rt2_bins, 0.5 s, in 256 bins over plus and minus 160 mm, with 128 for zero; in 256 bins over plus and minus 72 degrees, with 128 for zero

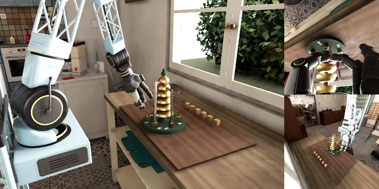R 536 198 105, 39 -19 -90, 56 82 7, 2, tips 0 -16 158, 30 94 176, 0 10 160, -30 94 176. Base. Camera 41 -703 529, 45 83 -33, 88 -48 -2

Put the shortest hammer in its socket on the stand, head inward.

0 136 109 122 131 127 128 255 128 128 128 128 128 128 128 128 128 128 128 128 128 128 128
